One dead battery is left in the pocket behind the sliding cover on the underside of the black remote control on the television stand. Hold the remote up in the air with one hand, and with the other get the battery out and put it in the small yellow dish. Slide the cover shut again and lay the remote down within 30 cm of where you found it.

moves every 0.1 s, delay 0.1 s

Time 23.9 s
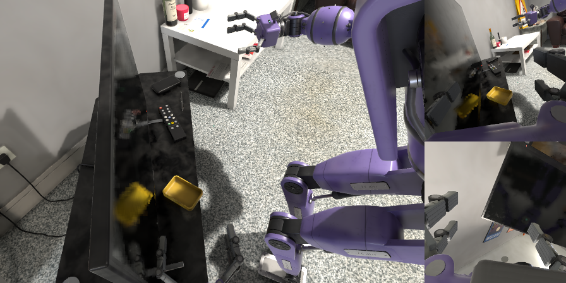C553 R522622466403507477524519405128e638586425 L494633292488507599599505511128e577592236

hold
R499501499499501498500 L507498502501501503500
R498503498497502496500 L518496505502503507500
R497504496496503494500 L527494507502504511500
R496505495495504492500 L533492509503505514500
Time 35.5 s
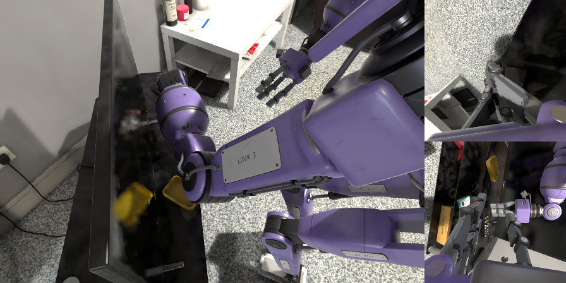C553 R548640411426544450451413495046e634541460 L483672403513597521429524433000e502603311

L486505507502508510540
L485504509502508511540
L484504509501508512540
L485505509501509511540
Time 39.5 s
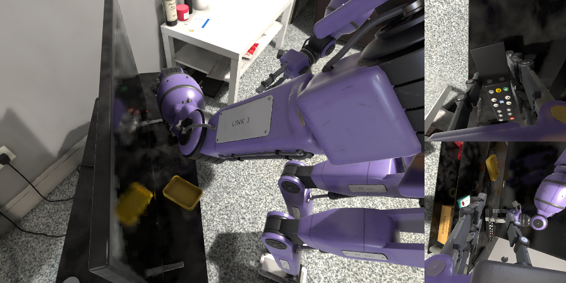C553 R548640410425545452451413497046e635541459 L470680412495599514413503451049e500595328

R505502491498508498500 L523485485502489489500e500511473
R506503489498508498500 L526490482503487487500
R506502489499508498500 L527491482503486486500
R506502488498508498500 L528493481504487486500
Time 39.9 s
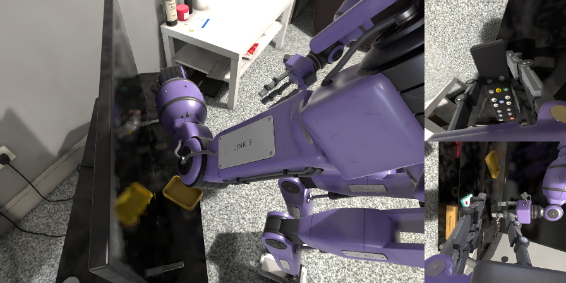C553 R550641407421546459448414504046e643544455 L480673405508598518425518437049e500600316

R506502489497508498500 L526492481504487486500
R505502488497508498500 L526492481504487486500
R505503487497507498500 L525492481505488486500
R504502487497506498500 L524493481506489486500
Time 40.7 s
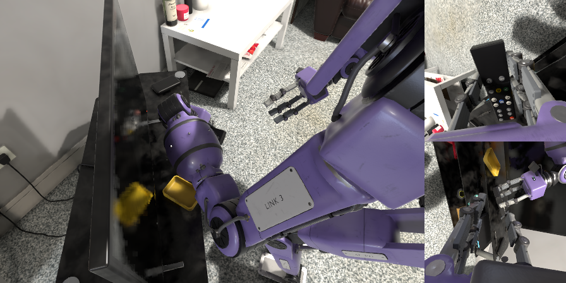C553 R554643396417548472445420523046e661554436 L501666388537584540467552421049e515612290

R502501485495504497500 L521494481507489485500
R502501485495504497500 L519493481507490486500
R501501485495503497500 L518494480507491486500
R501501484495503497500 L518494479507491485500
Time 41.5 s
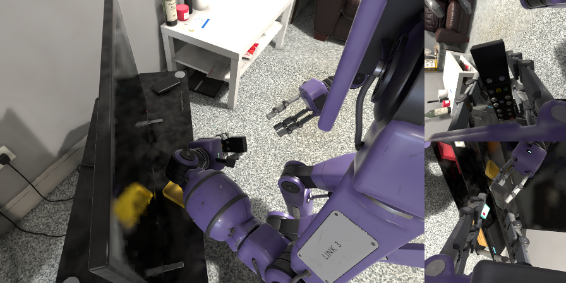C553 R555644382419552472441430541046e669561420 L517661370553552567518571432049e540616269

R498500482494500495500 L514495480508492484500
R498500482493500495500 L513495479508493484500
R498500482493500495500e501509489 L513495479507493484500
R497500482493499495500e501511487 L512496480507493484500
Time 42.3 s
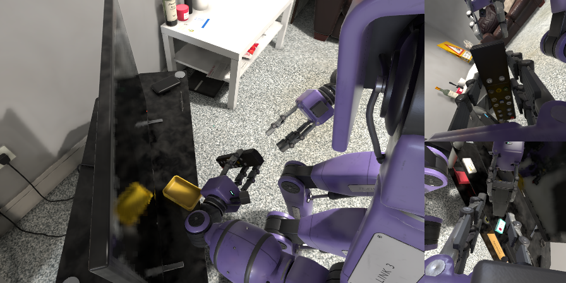C553 R553644367428557461431449552046e670570410 L527657353551512585562563454049e560614259

R496499480493496493500 L508497479506495483500
R495499480493496493500 L507498479506495483500
R494499480493496493500 L506498479506496483500
R494499479493495493500e487520496 L505498479506496483500
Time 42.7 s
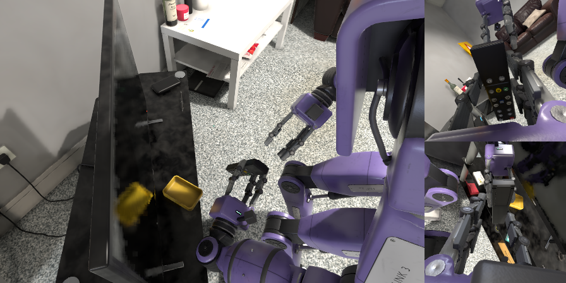C553 R550643357437560450423464553046e667577407 L531656343543489589582546466049e565613258

R494498479493495492500e485521496 L504498479505496483500
R493498479493495492500 L504498478505497482500
R493498479494494492500 L504498479505497482500
R493499479494493491500 L502499479504497482500
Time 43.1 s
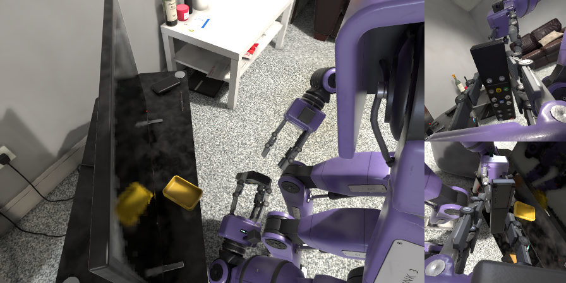C553 R547643348448560439416478550046e660586406 L533655333533472590593524474049e568612257

R493498479494493491500 L501499479504497482500
R492498479494493491500 L501500479504497482500
R492498480494493492500 L501500481503498483500
R493498483495493493500e474518500 L500500484502499485500
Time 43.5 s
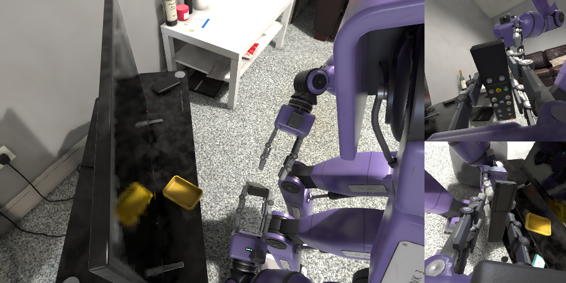C553 R544642339463560429410494542046e649596407 L533655324519460590598499479049e570612257

R495498486496494494500e478514499 L500500487502499488500
R497499492e487508500 L500500492
R499500498499499499500
L500500500500500500500
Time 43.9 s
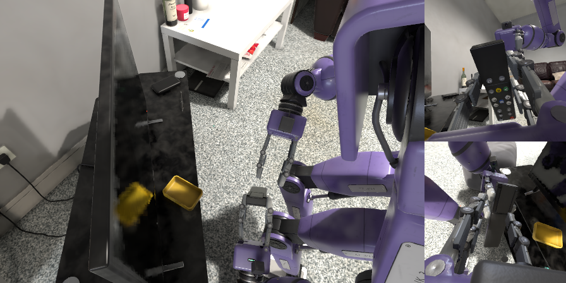C553 R542641334472559424407502536046e639602408 L533655319512456589597485480049e571611256

hold
R500501499500501501500
R500507493501505503500
R501513486503509506500
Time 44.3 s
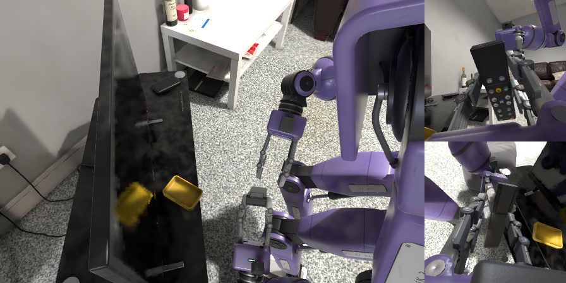C553 R542642334470559425407501537046e640602408 L533655319512456589597485480049e571611256

R501515483504511508500
R500514484503511508500
R500511487502507505500
R500508488
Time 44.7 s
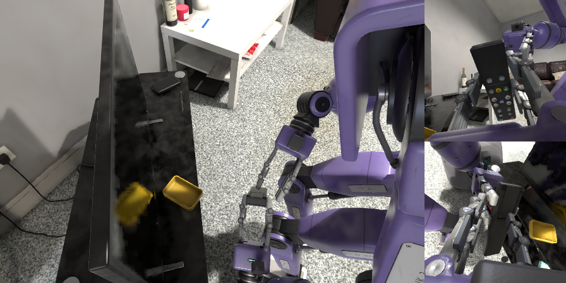C553 R542648327455558432414491549046e649599394 L533655319512456589597486480049e571611256

R499509487
R498508484
R499504484
R499499485e497504485 L501496507
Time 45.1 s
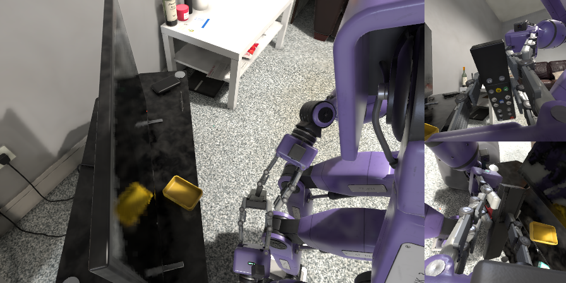C553 R541650322451558435416488552046e650599389 L533656317511456589597485481049e570611255

R499496486499498498500
R500497487
R501499488
hold
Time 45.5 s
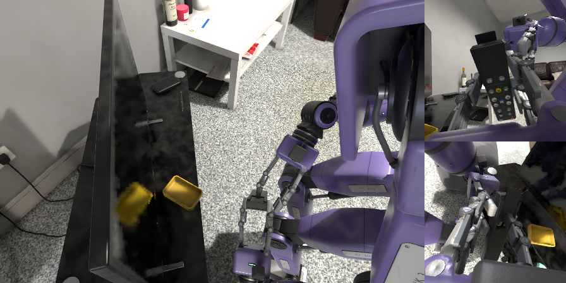C553 R540647320450558435416487553046e651600384 L533656317512456589597485480049e570611256

hold
hold
R503499497498494496500
R502493500497491493500
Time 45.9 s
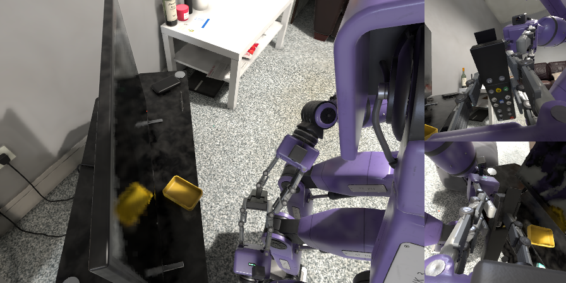C553 R540647320450558435416487553046e651600383 L533656317512456589597485480049e569611256

R499488498497490493500
R496483492497490494500
R495481489497491494500
R494482489497492494500
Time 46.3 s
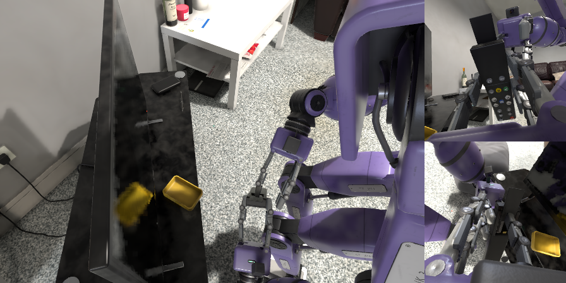C553 R539641319464559428409497542045e643604389 L533655318511456589597485481049e570611256

R496486491498494496500
R497490494e490506496
R499494496e497503495
hold
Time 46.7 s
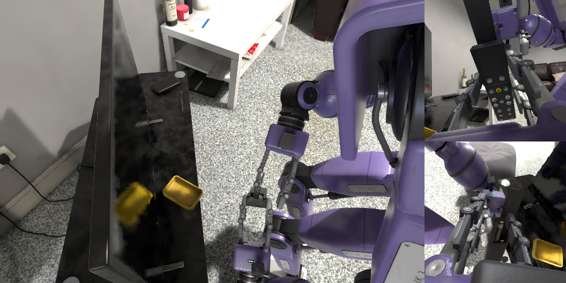C553 R537636317471559425407502537045e635609389 L533655318511455589597485480049e570611256

hold
hold
R500499504499497499500
R500501511498495497500
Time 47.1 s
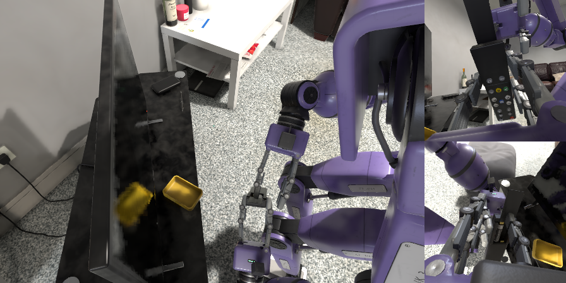C553 R537635317472559425407502536045e635609389 L533655319511455589597485480049e570611256

R501509516498493495500
R503516517497492495500
R503519517497491495500
R502518516498492495500
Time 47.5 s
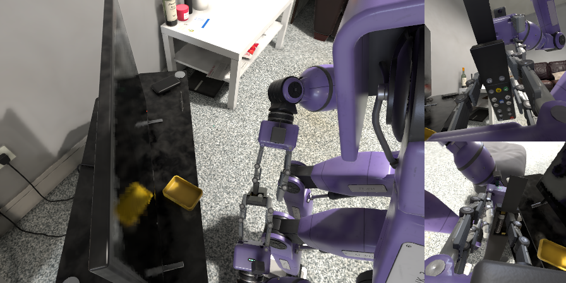C553 R538640323484558420404510526046e629610398 L533655319512456589597485480049e571611256

R500513507499495496500
R499509497
R500507491
R500505491
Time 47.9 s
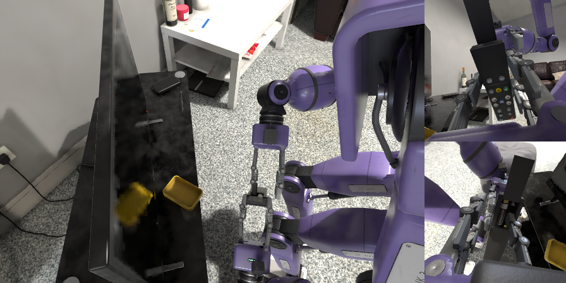C553 R538645325492557418403515520046e623611403 L533655319512456589597485480049e571611256

R499504493500498499500
R499503496499497498500
R501501498499496497500
R504500499499495497500
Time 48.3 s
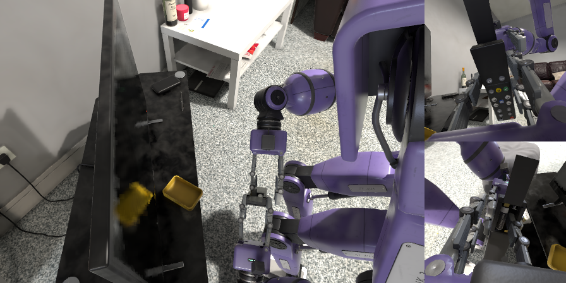C553 R538647322495556418403517517046e621612401 L533655319512456589597485480049e571611256

R504499500499495497500e492502501
R504499501499496497500
R503498501498495497500
R502497503498495496500
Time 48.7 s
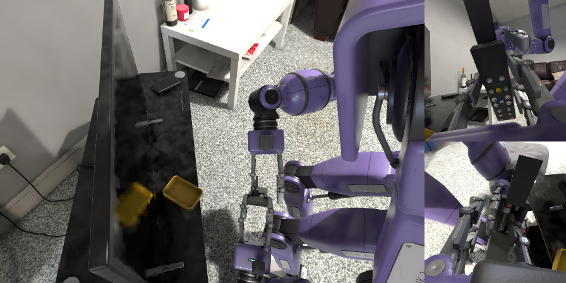C553 R539646322503555417403521510046e617613402 L534655319512456589597486480049e571611256

R502497504499495496500
R502497504499494497500
R501497504498494496500
R501497504498495496500
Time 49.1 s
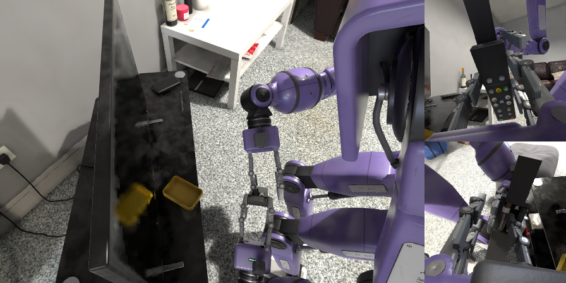C553 R539645324512553416403526502046e612614405 L534655319512456589597486480049e571611256

hold
R502499501
R502499500500499500500
hold
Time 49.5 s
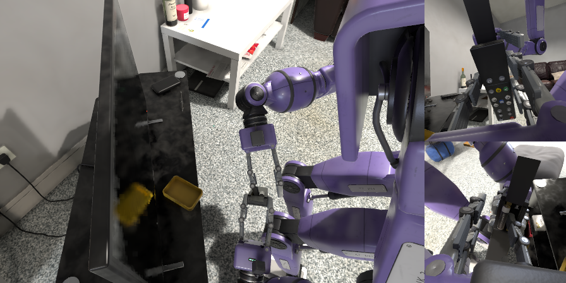C553 R539645325516552416404528499046e608614406 L534655319512456589597486480049e571611256

R501499500
R498500500
R494501500500499499492
R493502501499496497500
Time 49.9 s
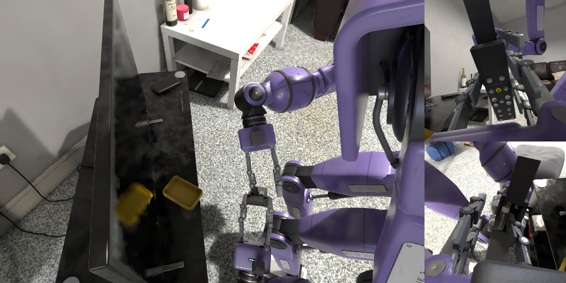C553 R538645325517552416404528498046e607614406 L533655319512456589597486480049e571611256

R494501501498492495484
R494501501497490493500
R494501501497489493484
R496501500497490493500
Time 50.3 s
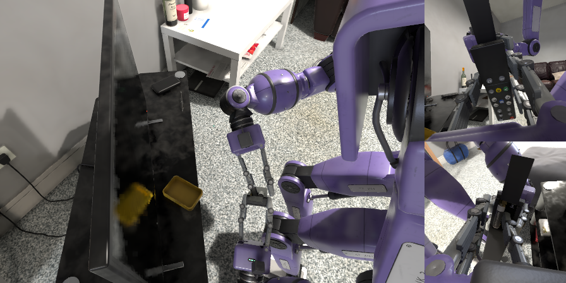C553 R536645325528548417407535488029e597615406 L533655319512456589597486480049e571611256

R497501499497491493494
R497502498498491494500
R498502498498492496500
R499502498499496498500
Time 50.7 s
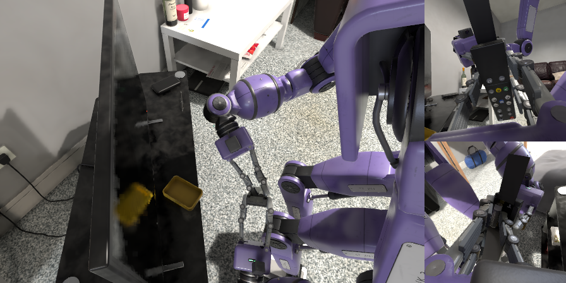C553 R534646325546540421414543472017e584615405 L533655319511456589597485480049e571611256

R499502498
hold
hold
R500501498500500500491
hold
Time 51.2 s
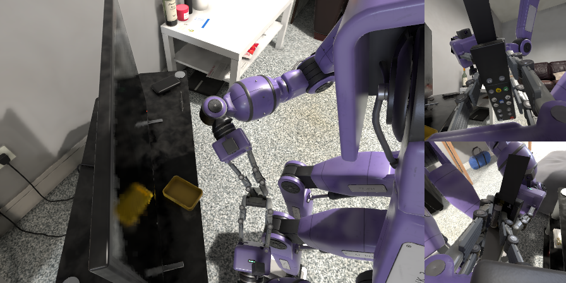C553 R533646325548538421416544470017e581615405 L533655319511456589597485481049e571611256

hold
hold
hold
hold
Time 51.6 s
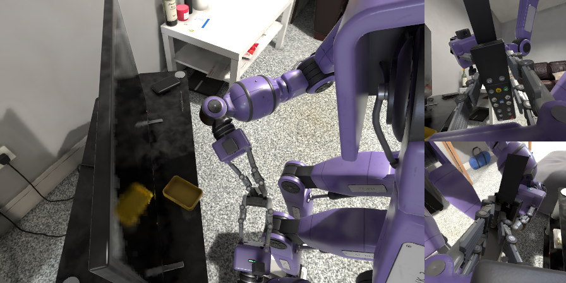C553 R533646325549538421416544470012e581615404 L533655319511456589597485481049e571611256

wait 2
R499498504
R497494511
R494489519501502501500
R493487521501503502500
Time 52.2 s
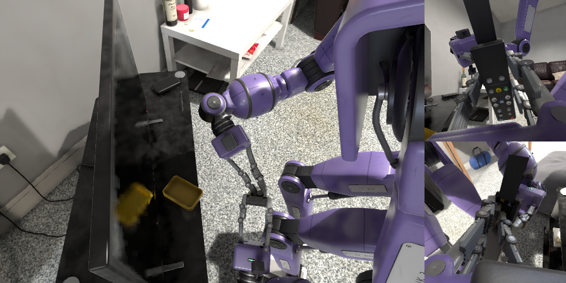C553 R532645328548539421415544470012e581615406 L533655319512456589597486480049e571611256

R496492514
R499497505
hold
hold
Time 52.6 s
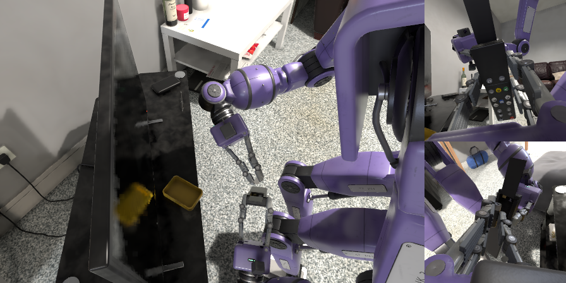C553 R531642333546540421414543472012e582614410 L533655319512456589597485480049e571611256

R496500501503504498500
R491500502505508496500
R487500503507511494500
R485501503508512493500
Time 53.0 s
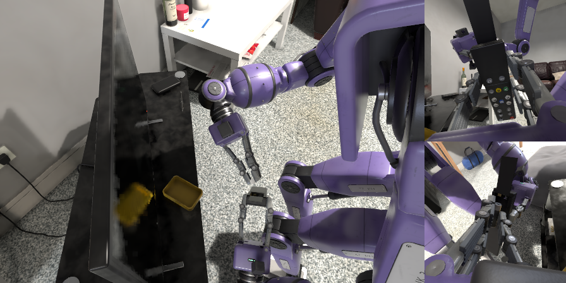C553 R529642333542542420414547479012e583613410 L533655319512456589597485480049e571611256

R484501503509513493500
R484501503510514494500
R484502503510515494500e504501498
R484503503510514494500e503502497
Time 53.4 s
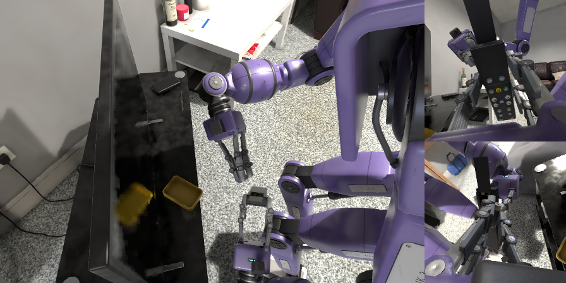C553 R522642335531549419418557502012e583613411 L533655319512456589597485480049e571611256

R483503503511514494500
R483503504511514495500
R483504504511514495500
R484506504511515496500
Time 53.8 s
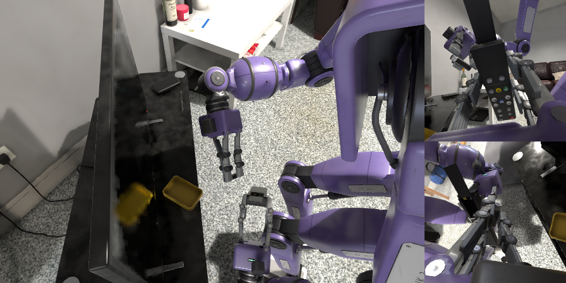C553 R514644337517561423428561532012e583614410 L533655319512456589597485480049e571611256

R483506503511515496500
R484507503511514497500
R484507503511514497500
R484508503511515498500
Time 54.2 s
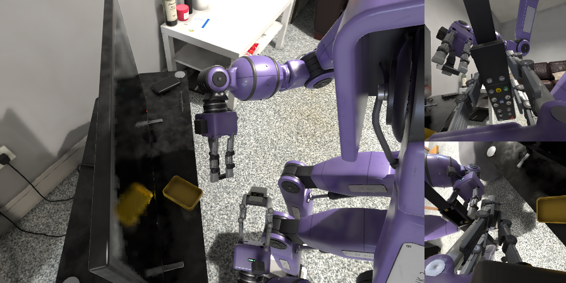C553 R508646338507571430440559554012e582614409 L533655319512456589597485480049e571611256

R484509503511515499500
R484511504512515499500
R484512504512515499500
R484512503511515500500
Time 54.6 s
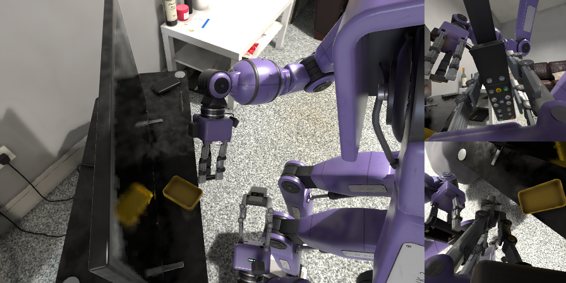C553 R501650340494582443456549575012e581615405 L533655319512456589597485480049e571611256

R485514503510515502500
R485515503510515503500
R485517503510515503500
R486518502509516503500
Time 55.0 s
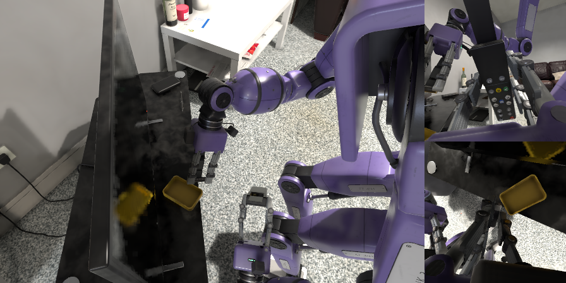C553 R494656341482590459474536590012e581616400 L533655319512456589597485480049e571611256

R486519502508516505500
R487520502508516506500
R488522502507516506500
R489522501505515506500
